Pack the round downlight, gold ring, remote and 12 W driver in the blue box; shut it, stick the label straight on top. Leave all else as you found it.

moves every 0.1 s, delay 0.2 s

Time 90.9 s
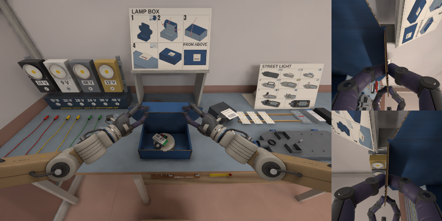C542 R519583345438512577499599484000t500493644i500506644e617573273 L480583345562512578499401516000t500507644i500494644e381569276 E500541

R501486504475500499500 L500485504475500501500
R502489503480500499500t500520488i500473483e492457519 L500488503480500501500t500481489i500528482
R501493501488500498500t500507497i500490496e495474512 L499493501488500501500t500493497i500511495
R501496500494500498500t500499500i500501500e497490506 L499496499494500501500t500501500i500499500
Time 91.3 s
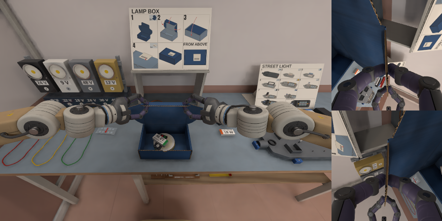C542 R519578346438536569499588453000t500493644i500506644e618557280 L480578346562536570499412547000t500507644i500494644e380552282 E500541

R501498500497500499500t500498500i500502500e498496503 L499497499497500501500t500502500i500498500
R501499500498500500500t500501499i500499499e498496502 L500498499498500501500t500500499i500501499
R500498499498499500500t500499499i500501499e498496502 L500498499498500500500t500501499i500499499
R499498499498499500500t500495500i500505500 L501498499498500500500t500506500i500495500
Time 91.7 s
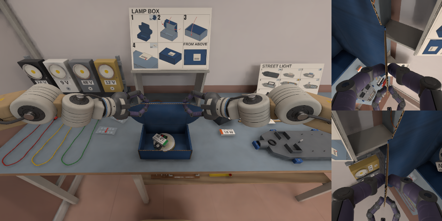C542 R519577347439543566500584445001t500490645i500508645e616550283 L479577347561543566500416555001t500509644i500491645e382546284 E500541

R499498499498500500500t500490500i500510501 L500498499498500500500t500510501i500490500
R501496498498500500500t500491501i500510502 L499497498498500500500t500509502i500491502
R508491492497500500500 L492491492497500500500
R515486487495501500500 L485486487495500500500
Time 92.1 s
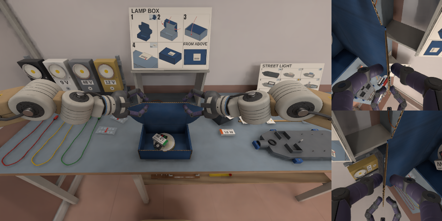C542 R519577347438545565500582443013t500484645i500514645e616548283 L479577347561545565499418557014t500516645i500485645e382544285 E500541

R520488491488504500500t500500501 L480489491488496500500e493477495
R523494500479509500500 L477495500480491500500
R522501510474513499500 L478501510474487501500
R520506516472515499500 L480505516472485501500
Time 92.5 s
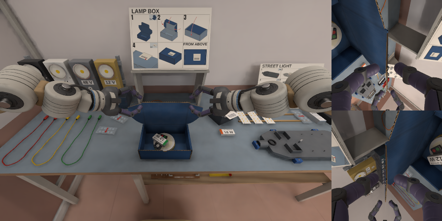C542 R528573344442556559495570429022t500480646i500519646e619540282 L471573344558556560495429571021t500519646i500481647e379536282 E500541

R519507518472515499500 L480506518472485501500
R519507518472515499500 L480507517472485501500
R519507516472515498500e467476517 L481507516473485501500
R518508516473514498500e460472517 L482508517473486501500
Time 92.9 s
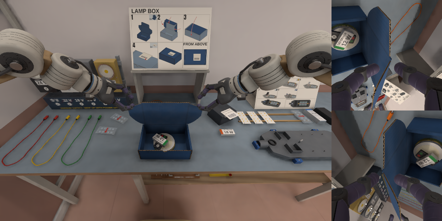C542 R536577350453576545480541411021t500481646i500519646e612534286 L463577350547576545480459589021t500519646i500481647e385529286 E500541

R515509515476510498500e453473516 L485510515475490502500e548481519
R512511513480504498500e445479516 L488511512480495502500e553481517
R506509508489496499500e453489512 L494509508490503501500e543489512
R499507503498491500500e470497507 L501507503498510500500e530498508
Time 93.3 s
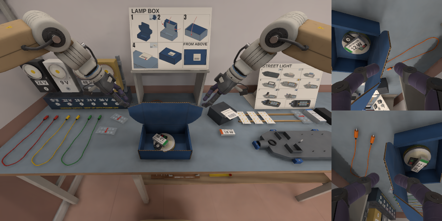C542 R543582357460590519465505406021t500481646i500519646e597523292 L456582357540590520465495593021t500519646i500481647e401523293 E500541

R497504499501492500500 L502504499501508501500
hold
L500500497500500500500
hold
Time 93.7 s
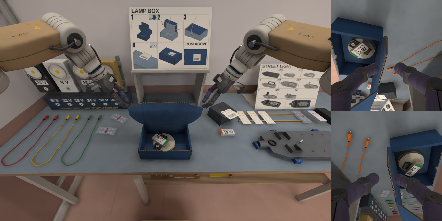C542 R543585358459590510475500403021t500481646i500519646e584520296 L455585358540591511474500596021t500519646i500481647e413520296 E500541

hold
hold
hold
R496507497 L504507497
R492515497 L508515497
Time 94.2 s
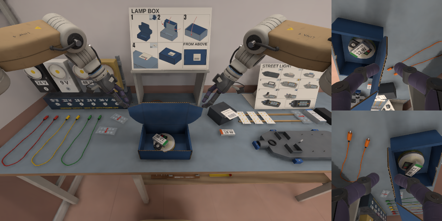C542 R543585358459590511475500403021t500481646i500519646e584520296 L455585358541591511474500596021t500519646i500481647e413520296 E500541

R491519497 L510519498
R491518497t500505500i500496501 L509518498t500496500i500505500
R495510498 L506510497
Rt500505500i500496500 Lt500496500i500505500
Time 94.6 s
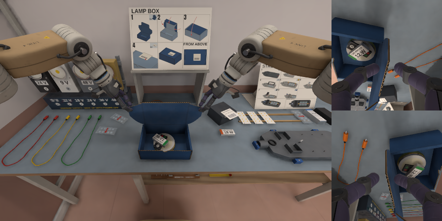C542 R540592358459591510475499403021t500481646i500519646e584524297 L458592358541591511474501596021t500519646i500481647e413524297 E500541

Rt500505500i500494500 Lt500496500i500505500
Rt500506498i500490497 Lt500496500
R500499497t500502500i500496500 Lt500495498i500509496
Rt500507497i500490496 L500499498t500498501i500501500
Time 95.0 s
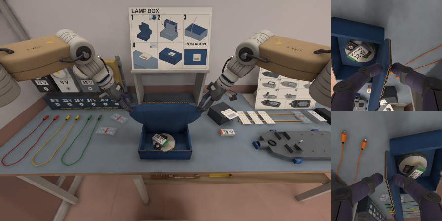C542 R539594358459590511475500403009t500488646i500513647e584525297 L460593358541591511474500596010t500514646i500487647e413525298 E500541

Rt500499501i500502501 Lt500495498i500509496
Rt500501501i500501501 Lt500488495i500517492
Rt500508496i500487494 Lt500478487i500532480
R500499497500501499500t500521489i500470482 L500499497500499500500t500474484i500536474
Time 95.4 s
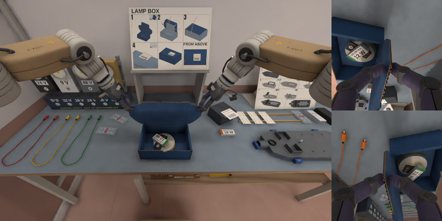C542 R539594358459590511475500403002t500490645i500509646e584525297 L459593358541591511474500596001t500510645i500493645e413525298 E500541

R499499494500507499500t500528482i500460471 L500499494500494500500
R499499490500513500500t500526483i500462473 L501499490500487500500
R498499485500520500500 L502499485500480500500
R496499483500526500500 L504499483500475500500
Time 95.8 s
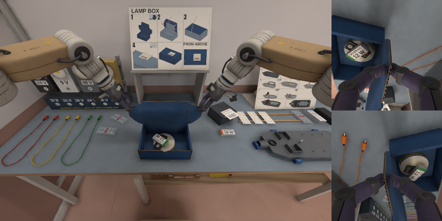C542 R539594357461591514465500406000t500493645i500506645e589526296 L460594357539591515464500593000t500508644i500495644e408526296 E500541

R494498483500529500500 L507499483500471500500
R491498484500529501500 L509499484500470500500
R489498486500529501500 L511498486500471499500e506498502
R486498487500530500500e485492504 L513499487500471499500e516488504
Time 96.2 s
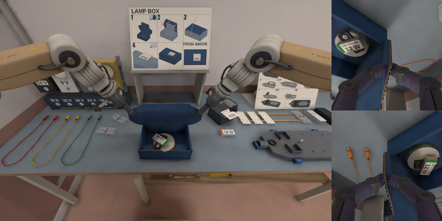C542 R537594351470591529431500428000t500493644i500506645e597529294 L462594351530591530430499572000t500509644i500496644e401530295 E500541

R484498488500530500500e475481505 L515499488500470500500e525481505
R484498490500529500500e468475505 L516498489500470500500e533480505
R483498492500529500500e460474504 L517498492499471500500e540478504
R483498494499528500500e456476502 L516499494499473500500e544477502
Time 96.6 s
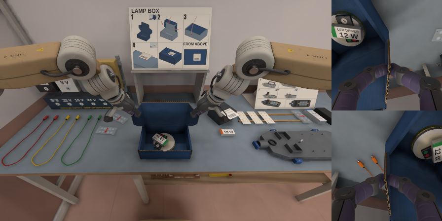C542 R532594347485591540407500464000t500493644i500506645e589523295 L467594347515590540406500535000t500508644i500496644e410523296 E500541

R486498496499523500500e461482500 L513498496500478500500e539481500
R490499496501516500500e472491500 L510499496501484500500e530487498
R495501492505507502500e493499500 L506502493505492498500e511492498
R499505488511500504500 L502506487511499496500e493499499
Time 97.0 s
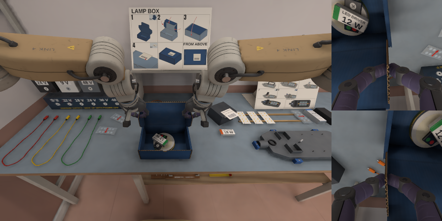C542 R527594345497591542400500495000t500493644i500506645e577516296 L472594345502591542400500505000t500508644i500496644e422516296 E500541

R501511482518496506500 L500511480518504494500e483507501
R502515477523494508500 L499516476522507492500e485516504
R502519476525493509500 L499520476525508491500e496525508
R501520478524492509500 L499522478525508492500e510533511
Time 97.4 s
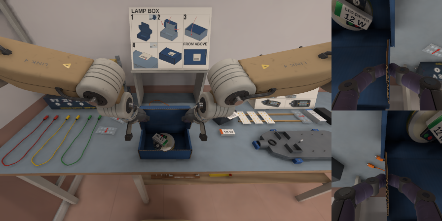C542 R526598339489577563401492492000t500494644i500506645e580519296 L472598339510577563401508507000t500508644i500495644e420516296 E500541

R501517483520493507500 L499519482520507494500e519533510
R500512487515494504500 L500513487515506496500e529525507
R499505492509497502500 L501507492508504498500e523513504
hold
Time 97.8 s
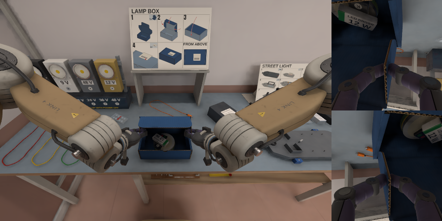C542 R527605333476556579403486480000t500494644i500507645e580529299 L472604333523555580403514519000t500508644i500495644e424525300 E500541

R499498497501500500500t500524486i500462472
R499498498
hold
hold
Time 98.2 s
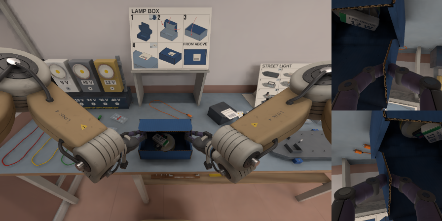C542 R527606332474551582404486478000t500494644i500507645e577533300 L472605332526552582403515522000t500507643i500495645e429528300 E500541

Lt500478488i500533477
Lt500484492i500526484
L500499497t500490496i500517491e509496500
Lt500496498i500506497
Lt500501500i500499500
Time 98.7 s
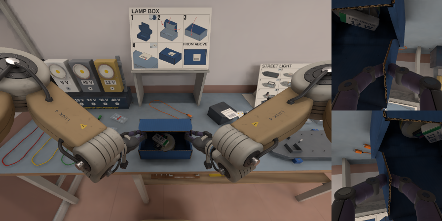C542 R527606332474551582403486478000t500494644i500507645e578533300 L472605332526551582403515522000t500508644i500495645e429528300 E500541

hold
L500499498
Lt500501499i500499499
L500498498t500502499i500498499
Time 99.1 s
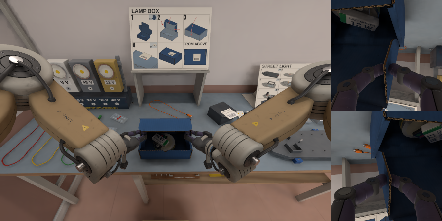C542 R527606332474551582403486478000t500494644i500507645e578533300 L472605332526552582403514522001t500510644i500493645e431527300 E500541

hold
Rt500523486i500462471 L501498496t500502500i500497500
L501498488498504504500t500502500
L498498481495508507500t500504501i500495501
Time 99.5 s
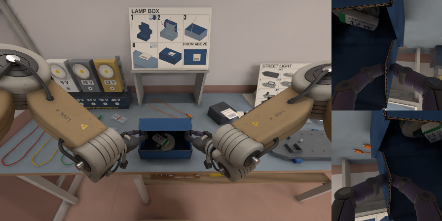C542 R527606332474551582403486478000t500494644i500507645e578533300 L472605332526552582403514522005t500513644i500491644e431527300 E500541

L491495482494509507500t500505501i500495501
L486491487494509505500t500503502i500495502e420500485
L485488491495510503500i500496501e415506477
L485486492495511502500e423507470
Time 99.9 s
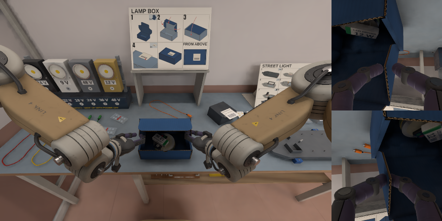C542 R527606332474551582403486478000t500494644i500507645e578533300 L468605327529560574405507532015t500517645i500486646e412525298 E500541

L486484502493514503500e432506464
Re499499500 L489478522491521506500
L492473539491527507500
L496472547491530508500
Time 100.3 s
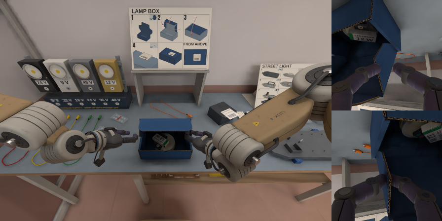C542 R527606333474551582403486478000t500494644i500507645e578534300 L463598329539570560414505550017t500517646i500483646e385525284 E500541

L507478546490527505500
L526490541487521499500
L542504533485515493500
Ri500461470 L551514526484511490500
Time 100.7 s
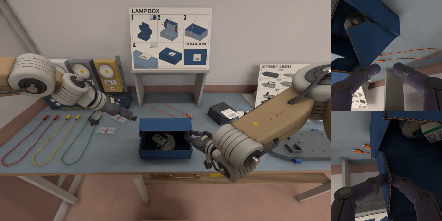C542 R527606332474551582403486478000t500494644i500507645e578533300 L467591348553579530439511578017t500517646i500483646e391521288 E500541

L549520518487507491500
L537525507494503495500
L523525497
L510516491
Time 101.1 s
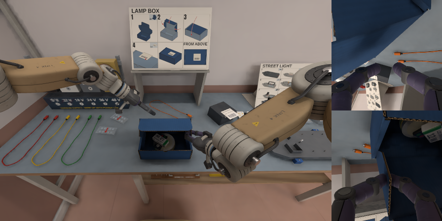C542 R527606332474551582404486478000t500494644i500507645e578533300 L486599355564576508451532581017t500517646i500483646e414531299 E500541

Rt500513493i500476486 L503509491
Rt500501499i500497499 L500503495501499500500
R499497497t500498500i500502500 L499502496i500499501
Rt500498500i500502500 Li500498501
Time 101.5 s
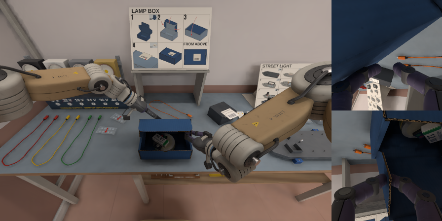C542 R527606332474552582403486478000t500494644i500507646e578533300 L490604353564576509451532581016t500517646i500485646e414534299 E500541

hold
Rt500499500 Li500498501
R499497496t500497500i500503500 Li500498501
Li500497501
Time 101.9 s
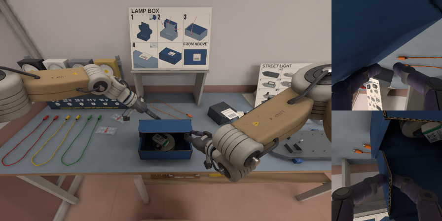C542 R527606332474551582404486478002t500491644i500510646e578533300 L489604353564576510451532581016t500517646i500484646e413534299 E500541

Rt500499500i500503500
Rt500498501i500503500 L500500498
R500497493499498498500t500496501i500503500
R500497485497494495500t500495501
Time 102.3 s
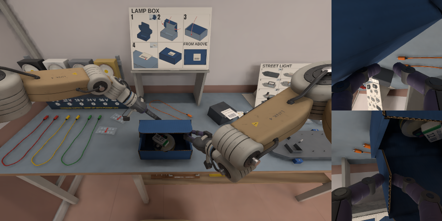C542 R527606332474551582404486478007t500489644i500513646e577533300 L489604353564576510450532581017t500517646i500483647e413535299 E500541

R505496480495492493500t500495501i500503501
R512492482493491494500
R517487485493489495500
R517483488494488497500i500501500e573500466
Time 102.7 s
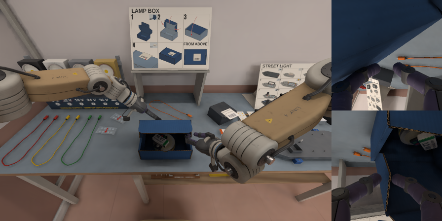C542 R529605327471558576405492470015t500484646i500516646e582530299 L489604353564576510451532581018t500517646i500483647e413535299 E500541

R513467491491487498500
R506450493488488498500
R491447494487491498500
R471455496488495498500
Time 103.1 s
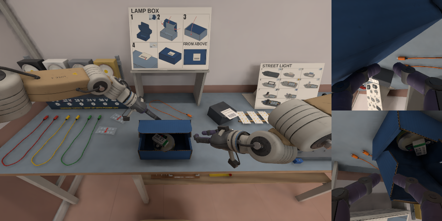C542 R534595323462568563411492456018t500483646i500517647e609526287 L489604353564576510450532581017t500517646i500483647e412535299 E500541

R453471499490497498500e454465512 Li500498500
R443487500494499498500
R439496500496501499500
R442499498497501499500
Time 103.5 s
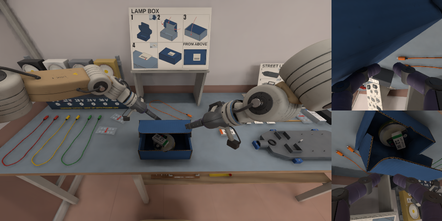C542 R521580322460578549414487451018t500483646i500517647e602508284 L489604353564576510451531581017t500517646i500483647e413535299 E500541

R458506495498501499500
R479514492
R494512493500500501500
hold
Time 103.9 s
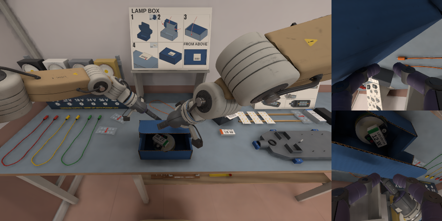C542 R500582321463581546413487453018t500483646i500517647e577504290 L490604353564576510450532581018t500517646i500483647e414535299 E500541

hold
hold
hold
hold
hold
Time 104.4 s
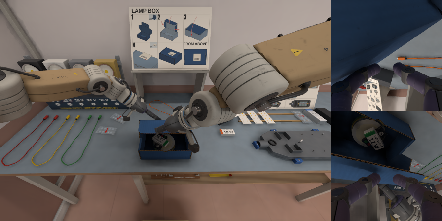C542 R499585320462580546413487452018t500483646i500517647e574506291 L489604353564576510450531581018t500517646i500483646e413535299 E500541

R501498501
Re501499499
hold
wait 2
R500507492 L500506497504500500500i500499501
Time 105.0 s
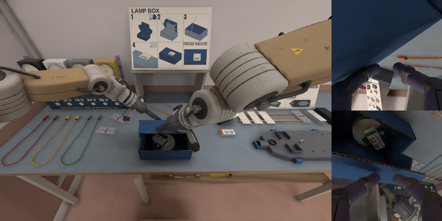C542 R499585321462580546413487453018t500483646i500517647e575505291 L489604353564576510450532581018t500517646i500483646e413534299 E500541

R500516485 L500512497507500500500
R500524483 L500513497507500500500i500499501e495507500
R501527486 L500512496507500501500
R501527494 L500508496506500502500
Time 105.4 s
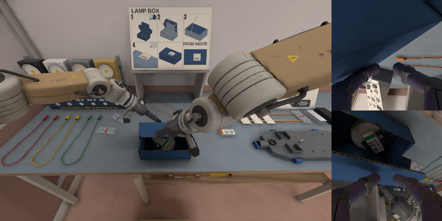C542 R499588318462580546413486452018t500483646i500517647e573507292 L489607353564575513450528582018t500517646i500483647e411536299 E500541

R501524503 L500504497504499502500
R501519511
R500515515 L500501498
R500513515t500497501 L500501498501500502500i500499500
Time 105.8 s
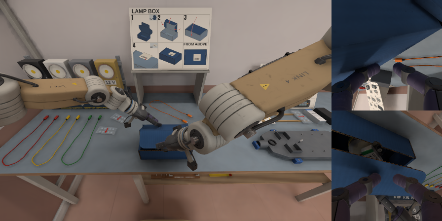C542 R499600316462580546413487453017t500484645i500517647e570515296 L489611352563575519450520584018t500517646i500483647e409537299 E500541

R500512513 L500502498502500503500i500499500
R500513507t500496502 L500504497502499505500
R500513501t500495503e499509502 L500504496501498506500
R500514498 L501504495501498507500
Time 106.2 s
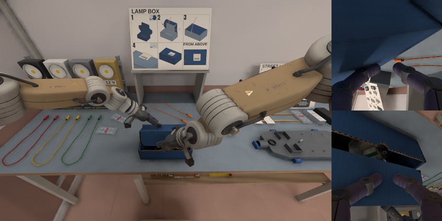C542 R499607322462580546413487453015t500485645i500517647e572522298 L489611352561576521449518584018t500517646i500483647e410537299 E500541

R501513497t500494503 L500505494501498508500
R501513495t500494502 L500506494500497510500
R501511493t500494502 L500508493500497510500
R501504488t500494501 L499508492500498507500
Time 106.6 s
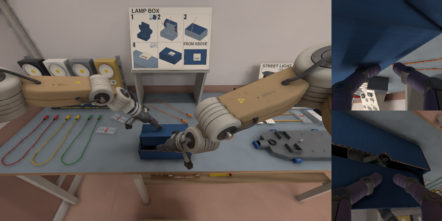C542 R499613321462580546413486453016t500485646i500517647e571526299 L490612350554581524446512583017t500517646i500483646e413534299 E500541

R500495484 L499508490500499505500
R499489484t500496500 L504509481i500496502
R499487487 L510509471i500494502
R500485488t500502499 L512508471i500492503e504503501
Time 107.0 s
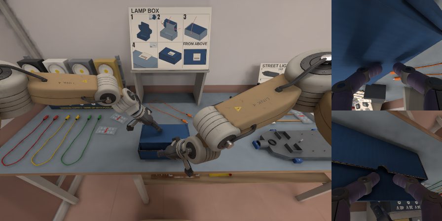C542 R499615317462580546413486453020t500481647i500517647e569528299 L490615348545586525442506581014t500517646i500487645e417532300 E500541

R500485489t500504499 L509510476e504503501
R501490493 L505509485i500499500
L502505493i500502499
hold
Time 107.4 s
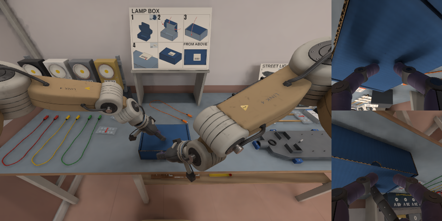C542 R499610312462580546413486452020t500480647i500517647e567523298 L494618338544586526442505581021t500518646i500481647e418533300 E500541

Rt500501500
R500498499 L500503496t500497501
R500493499 L500492496
R500490498 L500480496
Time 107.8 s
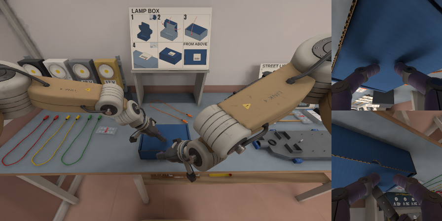C542 R500609312462580546413486453018t500482646i500517647e567522298 L494618337544586527442504581020t500519646i500482647e418533300 E500541

R500492498 L501470499t500499500
R500496498 L501470499t500501499
L500481499499500500500
hold
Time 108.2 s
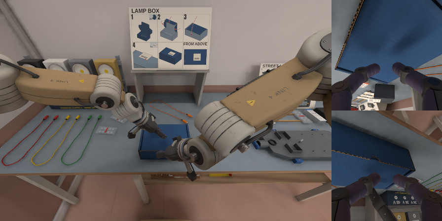C542 R499607311462580546413486452018t500483646i500517647e567520297 L494610336544586525442505581017t500516647i500482647e417528299 E500541

hold
hold
hold
hold
L501498500
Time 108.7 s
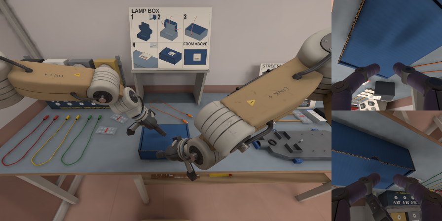C542 R499607311462580546413486453018t500483646i500517647e567520297 L494607337544587525442506581018t500517646i500482647e416526299 E500541

L501498501
hold
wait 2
B502498500
B507491501
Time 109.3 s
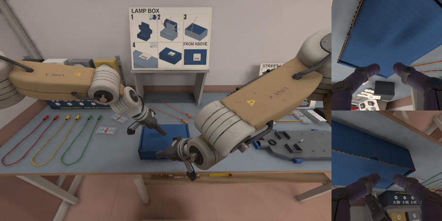C542 R499607311462580546413486453018t500483646i500517647e567520297 L494606337544587525442506581018t500517646i500482647e417526299 E500541

B515481501
B524470502
B530462503
B535456503
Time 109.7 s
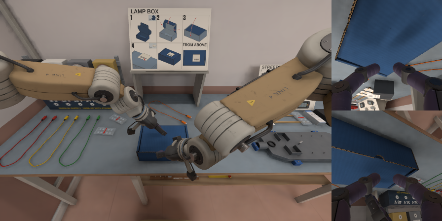C541 R500607312463580546413487453018t500483646i500517647e571520300 L495606338544586525442506581018t500517646i500482647e421526301 E500541

B538453503
B538453503
B535456503
B532461503
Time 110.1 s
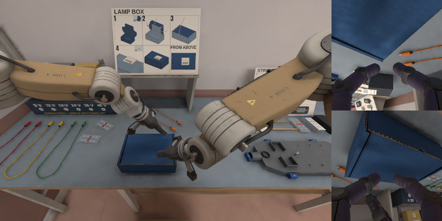C542 R499607312462580546413486453018t500483646i500517647e569520299 L494607337544587525442506581018t500517646i500482647e419526300 E500541

B525468502
B516479501
B508490501
hold
